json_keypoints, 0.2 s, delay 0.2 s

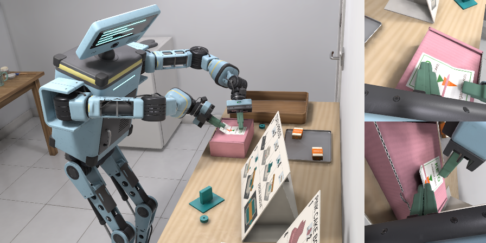R 500 186 93, 82 11 -57, 56 8 83, 0. L 585 200 95, 28 -68 -67, -93 -37 -1, 0. Base. Camera 1176 -1420 974, -43 79 -43, 90 43 -11
{"right": {"points": [401.5, 172.9, 161.2, 494.1, 184.9, 85.1, 505.3, 186.4, 101.6]}, "left": {"points": [551.1, 282.2, 176.0, 575.4, 196.4, 95.1, 593.9, 203.9, 95.2]}, "base": [0.0, 0.0, 0.000]}

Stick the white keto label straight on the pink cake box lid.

{"right": {"points": [401.8, 173.4, 160.7, 493.3, 185.2, 83.4, 504.9, 186.7, 99.9]}, "left": {"points": [551.0, 282.3, 168.7, 575.2, 196.4, 87.8, 593.8, 203.9, 87.9]}, "base": [0.1, 0.0, 0.000]}
